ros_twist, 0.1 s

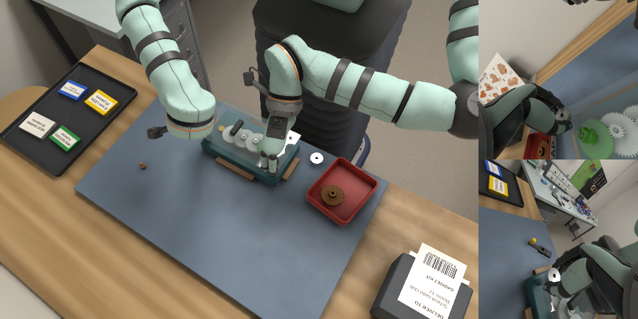R 430 -80 918, 0 0 -100, -83 -55 0, 24, tips 13 19 105, 18 57 106, 3 54 106. L 430 89 918, 0 0 -100, -95 -32 0, 22, tips 13 -23 105, 18 -58 106, 3 -56 106. Base. Camera 734 285 1558, -37 -34 -86, -55 83 -10

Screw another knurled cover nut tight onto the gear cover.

right_twist: {linear: {x: 0.002, y: 0.009, z: 0.007}, angular: {x: -0.04, y: 0.01, z: -2.00}}
right_gripper: {position: 0.006}
right_thumb: {thumb_x: 0.019, thumb_y: 0.089, thumb_z: -0.032}
right_index: {index_x: 0.000, index_y: -0.058, index_z: -0.021}
right_middle: {middle_x: 0.010, middle_y: -0.033, middle_z: -0.009}
left_twist: {linear: {x: 0.002, y: 0.010, z: -0.001}, angular: {x: 0.01, y: 0.01, z: -1.82}}
left_gripper: {position: 0.005}
left_thumb: {thumb_x: -0.009, thumb_y: 0.043, thumb_z: 0.017}
left_index: {index_x: 0.001, index_y: -0.024, index_z: 0.017}
left_middle: {middle_x: 0.000, middle_y: 0.000, middle_z: 0.000}
cmd_vel: {linear: {x: 0.000, y: 0.000}, angular: {z: 0.00}}
